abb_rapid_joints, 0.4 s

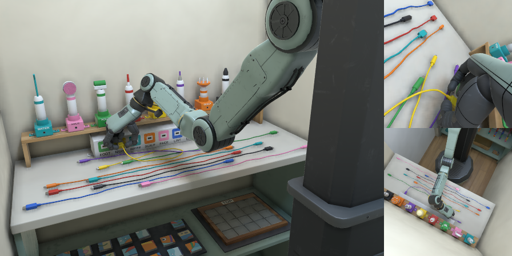R joints -13 36 73 34 -88 -78, 695 263 37, 23 1 -97, -3 100 0, 10, tips 22 35 129, 24 77 130, 8 53 89, -13 49 79. Torso joints 664. Base. Camera -456 454 533, 87 -36 -35, -38 -92 -2
MoveAbsJ [-13.4,35.5,73.5,33.6,-88.4,-77.7], vmax, fine, tool0;
g_MoveTo 10.3;
Set_thumb [22.4,35.2,129.0];
Set_index [23.5,76.8,130.3];
Set_middle [8.3,52.5,89.2];
Set_ring [-13.4,48.7,79.5];
Set_torso [663.7];
Set_base [0.0,0.0,0.0];

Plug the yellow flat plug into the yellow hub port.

g_MoveTo 2.9;
Set_thumb [22.4,40.2,129.0];
Set_index [24.8,70.4,130.6];
Set_middle [8.3,52.6,89.4];
Set_ring [-13.4,48.7,79.6];
